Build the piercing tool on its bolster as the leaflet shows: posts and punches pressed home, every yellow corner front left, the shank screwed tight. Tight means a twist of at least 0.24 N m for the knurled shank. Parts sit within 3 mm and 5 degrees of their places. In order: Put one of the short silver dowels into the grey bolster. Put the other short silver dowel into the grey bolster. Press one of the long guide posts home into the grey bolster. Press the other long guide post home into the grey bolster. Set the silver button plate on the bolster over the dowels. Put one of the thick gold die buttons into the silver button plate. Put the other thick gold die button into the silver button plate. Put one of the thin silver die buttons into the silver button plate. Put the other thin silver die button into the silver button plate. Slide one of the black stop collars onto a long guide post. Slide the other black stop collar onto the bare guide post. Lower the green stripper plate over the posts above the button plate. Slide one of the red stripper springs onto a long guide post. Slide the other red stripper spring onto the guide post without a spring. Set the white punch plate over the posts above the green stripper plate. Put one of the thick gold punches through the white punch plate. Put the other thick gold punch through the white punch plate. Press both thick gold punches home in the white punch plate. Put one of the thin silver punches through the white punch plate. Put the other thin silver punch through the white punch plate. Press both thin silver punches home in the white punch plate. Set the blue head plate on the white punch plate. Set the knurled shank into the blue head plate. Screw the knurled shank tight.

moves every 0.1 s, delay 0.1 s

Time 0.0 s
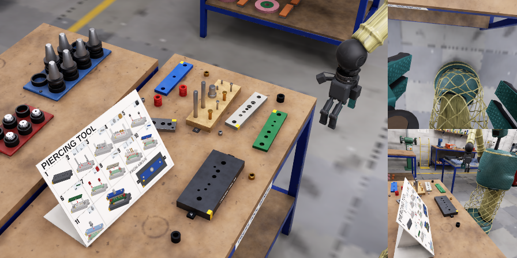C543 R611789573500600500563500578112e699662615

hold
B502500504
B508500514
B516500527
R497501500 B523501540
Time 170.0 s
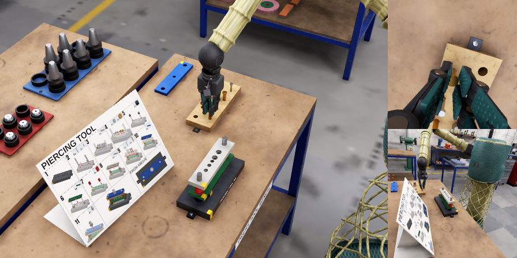C543 R513829629500600500411500546014e588698686

R501471500
R501464492
R502459477e506480493
R503459462e500479484
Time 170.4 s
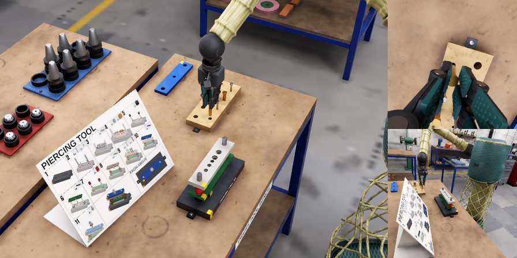C543 R513816626500600500411500546014e592691687

R503461452e496478477
R503465446e492479472
R504469444e490480469
R505473442e489482466
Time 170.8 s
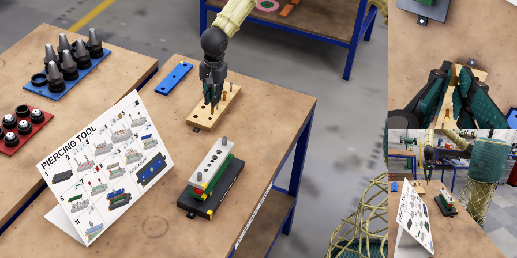C543 R515801608500600501411500546014e591683678

R505477441e488485464
R505482441e487488463
R504488442e486491462
R504498448e485497465
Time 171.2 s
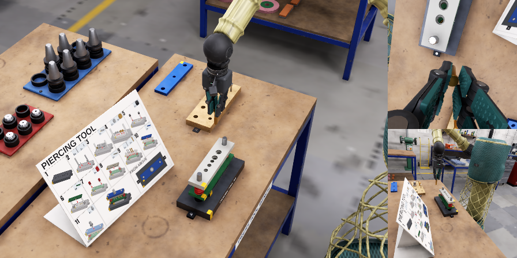C543 R517791580500600501411500546014e584675658

R503507457
R502515470
R502520484
R501519493
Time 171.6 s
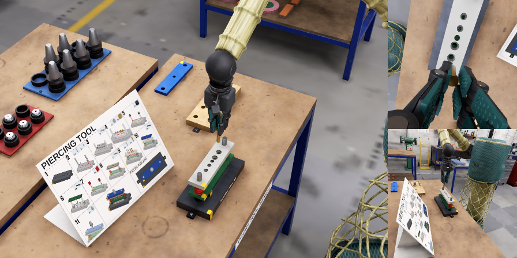C543 R519795563500600501411500546014e578677647

R500513498
R500507500
hold
hold
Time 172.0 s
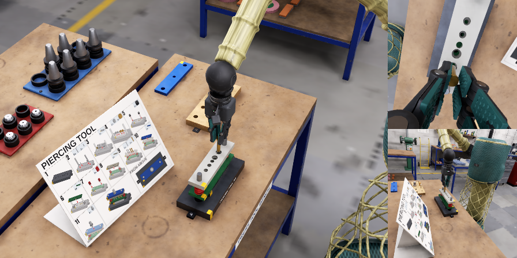C543 R519800563500600500411500546013e577678645

hold
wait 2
R500501500
R501502500
R501502500
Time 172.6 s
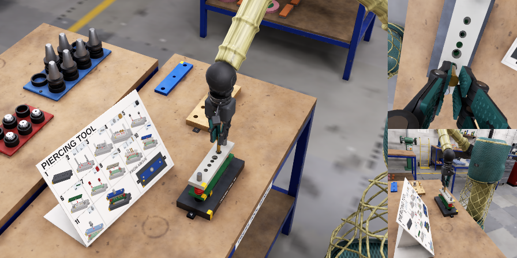C543 R519800563500600500411500546013e577678645

R500503500
R500504500e498505503
R500505500
R500505500
